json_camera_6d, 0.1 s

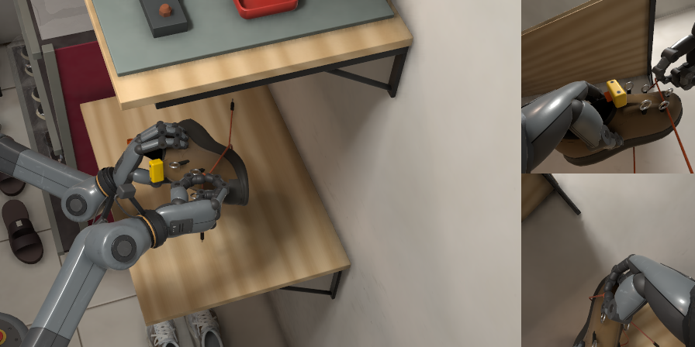R -91 7 1521, 21 -63 74, 97 23 -8, 0, tips 18 37 107, 24 49 109, 6 45 63, -14 43 56. L -152 -28 1651, 100 -2 6, -2 86 52, 58, tips 18 -9 124, 27 -82 125, 6 -86 125, -16 -88 121. Camera 1558, 5 -59 -81
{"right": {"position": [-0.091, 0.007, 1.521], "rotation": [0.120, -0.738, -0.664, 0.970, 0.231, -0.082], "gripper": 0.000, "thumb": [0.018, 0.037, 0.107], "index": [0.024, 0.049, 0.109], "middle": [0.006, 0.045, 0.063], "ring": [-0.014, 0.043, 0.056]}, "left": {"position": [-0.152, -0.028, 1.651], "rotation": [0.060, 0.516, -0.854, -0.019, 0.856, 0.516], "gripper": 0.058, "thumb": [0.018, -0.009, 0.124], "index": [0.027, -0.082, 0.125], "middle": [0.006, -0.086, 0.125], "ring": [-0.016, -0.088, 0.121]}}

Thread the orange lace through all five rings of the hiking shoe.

{"right": {"position": [-0.092, 0.007, 1.521], "rotation": [0.119, -0.738, -0.664, 0.970, 0.231, -0.082], "gripper": 0.000, "thumb": [0.019, 0.045, 0.104], "index": [0.024, 0.041, 0.103], "middle": [0.006, 0.045, 0.063], "ring": [-0.013, 0.042, 0.057]}, "left": {"position": [-0.152, -0.028, 1.650], "rotation": [0.058, 0.514, -0.856, -0.013, 0.857, 0.514], "gripper": 0.043, "thumb": [0.024, -0.060, 0.108], "index": [0.027, -0.054, 0.119], "middle": [0.006, -0.071, 0.122], "ring": [-0.022, -0.081, 0.121]}}
